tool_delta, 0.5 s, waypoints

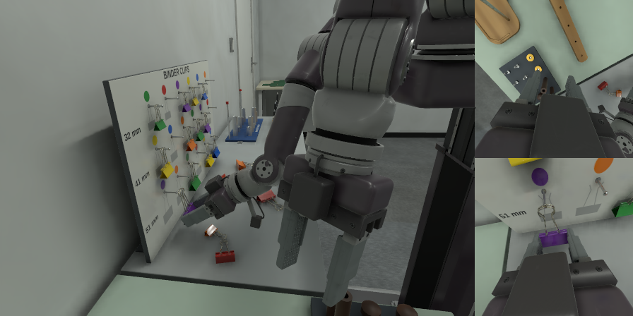R -127 365 538, -83 54 16, 18 -1 98, 50. L 68 233 220, -20 97 -15, -63 -1 78, 53. Base. Camera 425, -2 39 92, 100 5 0

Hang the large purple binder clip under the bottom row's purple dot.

R501501503500500500490 L502494501501501499500 B500500500
